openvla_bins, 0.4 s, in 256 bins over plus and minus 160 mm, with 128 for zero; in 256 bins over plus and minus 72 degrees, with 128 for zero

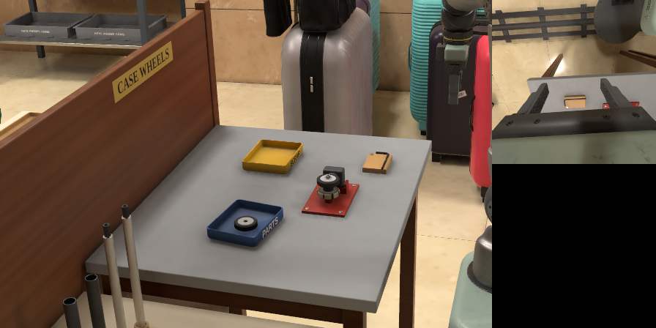R 489 -169 1918, 6 91 42, -30 41 -86, 89. Base. Camera 885, -6 -91 -42

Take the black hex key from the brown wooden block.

89 159 152 125 86 109 51 128 128 128
